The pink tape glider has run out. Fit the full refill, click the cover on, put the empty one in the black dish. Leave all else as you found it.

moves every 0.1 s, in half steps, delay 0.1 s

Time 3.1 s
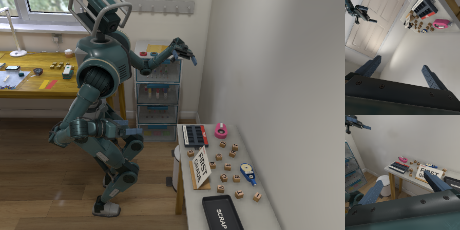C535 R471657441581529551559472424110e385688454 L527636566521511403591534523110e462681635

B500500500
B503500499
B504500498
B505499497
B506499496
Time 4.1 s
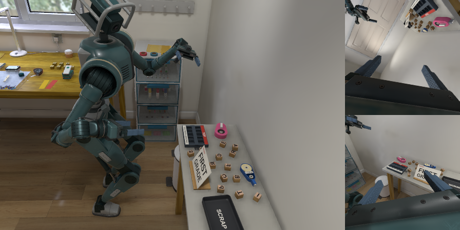C535 R474657439582529550557472423110e389688454 L532636563519511402591534522110e469681633

B509499495
B510498495
B510498494
B510498494
B510499494
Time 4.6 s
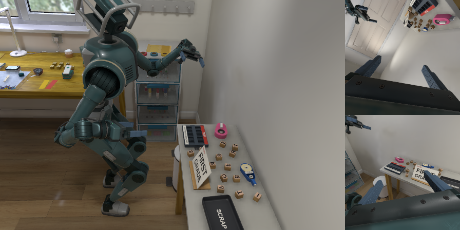C535 R478657437583529548555472422110e392688453 L538636560517511402592534520110e476681631

B511499494
B511498494
B511498494
B511498494
B510499494
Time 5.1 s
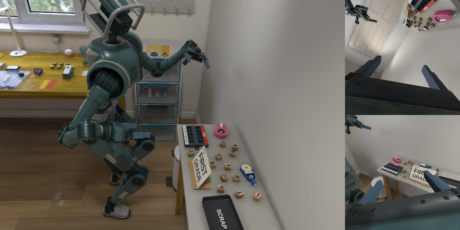C535 R481657435584529546553472420110e396688453 L545636557515511402592534518110e484681629

B510499494
B510498494
B509498495
B509499495
B508499495
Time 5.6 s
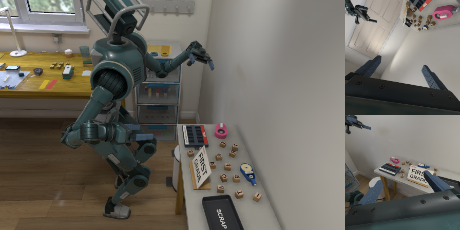C535 R484657433585529544552472419110e399688453 L550636553513511401593534516110e490681627

B508499495
B507499496
B506499497
R500500500 B505499497
B504499497
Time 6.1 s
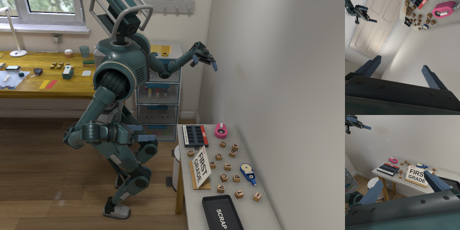C535 R486657432585529543551472419110e402688453 L554636551511511401593534514110e495681626

B504499498
hold
B502500499
hold
hold
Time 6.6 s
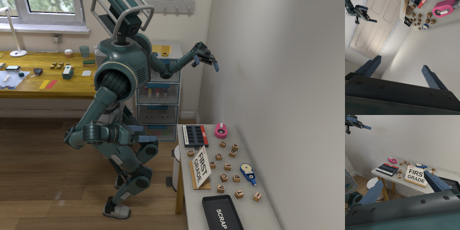C535 R487657431586529542550472418110e403688453 L555636550511511401593534514110e498681625

hold
hold
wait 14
R511508510499498502460 L505508497506492500460
R527516521499496504500 L511518493514482502500
R546528538498494508500 L518530489524468504500
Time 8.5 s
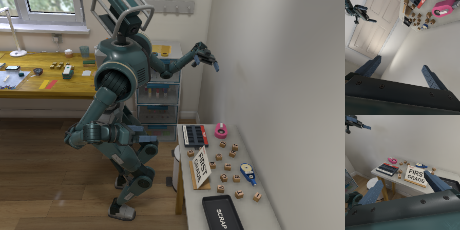C535 R488658432585530543551472419109e403688453 L556637550513513402593534516107e498681625

R563538552497492510500 L523542487534456507500
R573544559496492511500 L525548487538450512500e510476520
R576546563496490513500 L527548488537448516500e525476502
R576544564493488515500 L526548490536446520500e539478483
R578542565493486517500 L526548492532446523500e550478464
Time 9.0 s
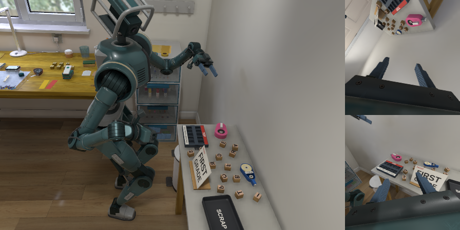C535 R506669447578540549561475424070e411691447 L563649546548545425571530564070e501675629

R578542565490486518500 L523546493529446526500
R578542565489484520500 L520546492528446530500
R578538565489484520500e599494427 L516546490525446533500e558468437
R576534563487482521500e616492435 L514546488520446536500e558452450
R576532563485482520500e629486445 L512546489515446538500e553440460
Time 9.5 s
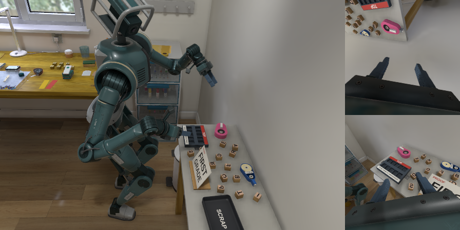C535 R525679464563554555573480435070e428690432 L568661544559572464528523593070e514669617

R576530563484480522500e638484465 L510546489510446539500e548438461
R578528563482480522500e647484489 L509544486505448542500e540442460
R578524563481478521500e650484511 L507544483501448542500e532448460
R580522564479478520500e648480531 L506542481497448541500e526454464
R580518564479478520500e642474548 L506542481491448539500e521460469
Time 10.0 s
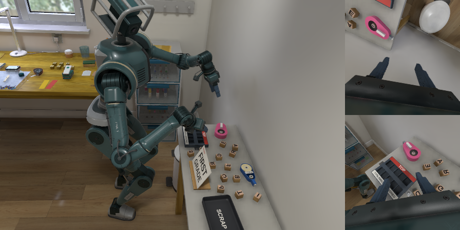C535 R547688483537575555589488455070e473685428 L571674540533594497468514594070e527652604

R580516564477476520500e636464559 L507540479488448538500e514466475
R581512562475474519500e629452569 L506540475484446537500e509482473
R578508559473476519500e618442576 L509540473478446535500e502506473
R573506555474478517500e603438578 L509540471475448532500
R555504543480482510500 L509540471472448529500
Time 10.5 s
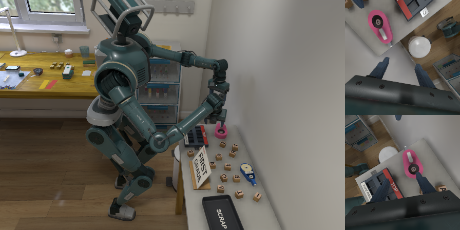C535 R568692501512590541598497478070e505672447 L573685533501600491423507564070e529649597

R536502526487488506500 L510538470470448526500
R517500512492494504500 L514536471468448521500
R507500504 L516532471467452517500
L513524479475464511500
L507516485484478505500
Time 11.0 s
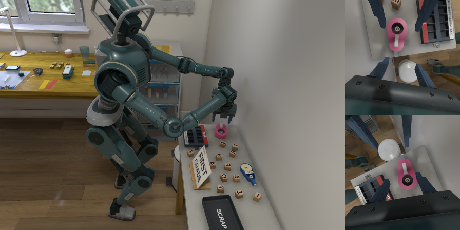C535 R575692506504594533599500486070e511667453 L577695526492592461402501521070e526659597

L504508493491488501500
hold
hold
L500500500500500500500
hold
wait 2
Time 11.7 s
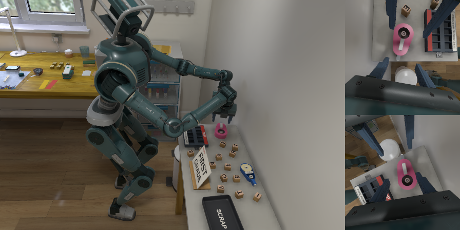C535 R575692506505594534599500486070e511667453 L577696524494589455401500513070e525661598

R505504510 L501506498500500500460
R510508522 L504514495
R514518534 L509524492500502500500
R517528537501502498460 L512532489
R514534528 L510536489
R506536513500500500500 L507534492
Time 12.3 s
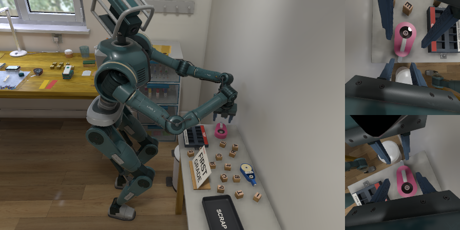C535 R578697513505594534599500485062e513667459 L579702523494589455401500514033e525662594

R503530505 L504528493500500500500
R499524502 L502522494
R500518500 L501514496
R500512500 L501508498
hold
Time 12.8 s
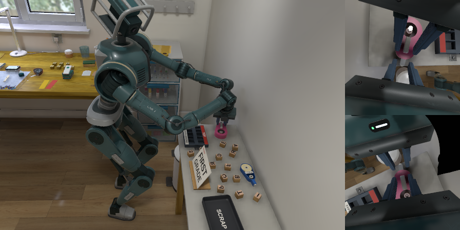C535 R578704514505594534599500486030e512669460 L580708521493589455401500514030e524663592

R500500500
L500500500
hold
R500500500500500500470 L500500500500500500470
hold
hold
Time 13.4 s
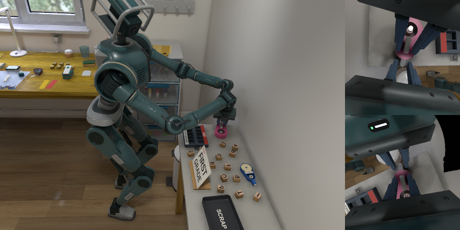C535 R578704514505594534599500486017e512669460 L580708521494589455401500514015e524663592

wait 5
R500498500
R500494500 L500502500
R500488500 L500504500
R500484500 L500506500
R499478502 L499510502
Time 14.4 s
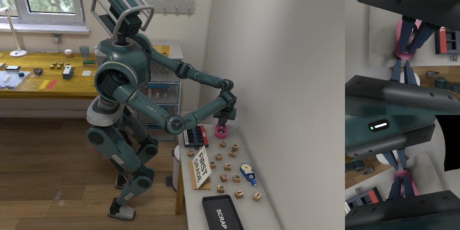C535 R578704514505594533599500485010e512668460 L580708521493589454401500515011e524663592

R499470502 L499514504
R499460504e504494501
R495450503e503494499 L500520506
R475454494 L500512500
R452474486 L501502498
